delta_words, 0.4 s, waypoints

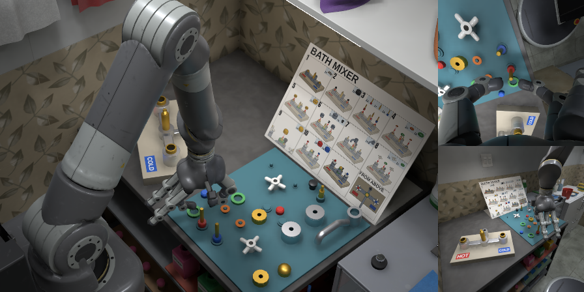R -39 1252 1053, 0 100 0, -97 0 -23, 27, tips 0 -27 158, 30 125 157, 0 24 160, -30 122 159. Base. Camera 1343, 0 71 71, 100 0 0

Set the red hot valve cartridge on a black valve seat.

R left 2 down 33 away 3 tipaway 0t500500500i500500500m500501500r500503497 B500500500
